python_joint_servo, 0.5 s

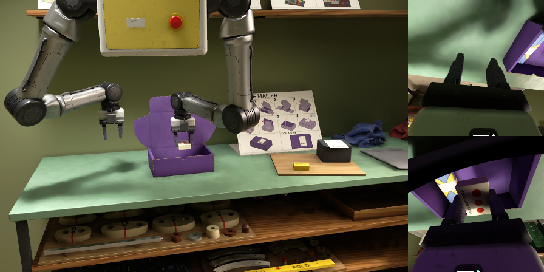R joints 4 8 -39 101 9 -99 29, 343 -64 112, 0 0 -100, 18 -98 0, 49. L joints -2 35 -35 122 26 -97 58, 291 212 162, 0 0 -100, 22 -98 0, 47. Torso joints 562. Base. Camera -1208 -107 534, 97 -3 -25, -3 -100 -1
right.servo_j([0.068, 0.145, -0.674, 1.756, 0.158, -1.721, 0.513])
right.gripper.move(0.049)
left.servo_j([-0.042, 0.613, -0.618, 2.134, 0.462, -1.695, 1.015])
left.gripper.move(0.047)
torso.move(0.562)
base.move(0.000, 0.000, 0.000)

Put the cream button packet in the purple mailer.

right.servo_j([0.082, 0.116, -0.718, 1.486, 0.145, -1.469, 0.474])
right.gripper.move(0.042)
left.servo_j([-0.042, 0.613, -0.618, 2.132, 0.463, -1.693, 1.014])
